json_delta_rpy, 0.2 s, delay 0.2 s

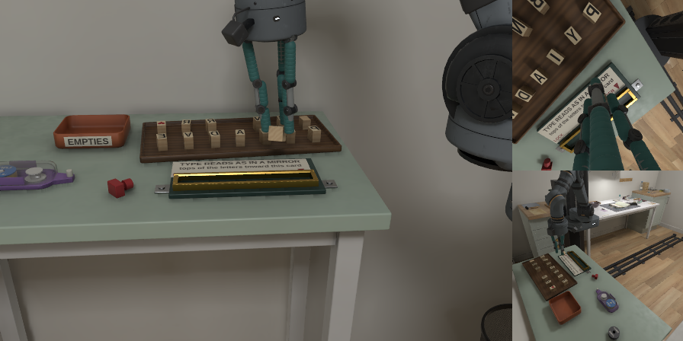R 391 -317 76, -12 -1 -99, -99 -1 12, 29. Camera 516 408 342, -11 -89 -43, -99 11 2

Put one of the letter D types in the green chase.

{"arm": {"position": {"x": -10.6, "y": 24.1, "z": 0.3}, "rotation": {"roll": -4.9, "pitch": 3.9, "yaw": -18.3}, "grip": 0.20}}
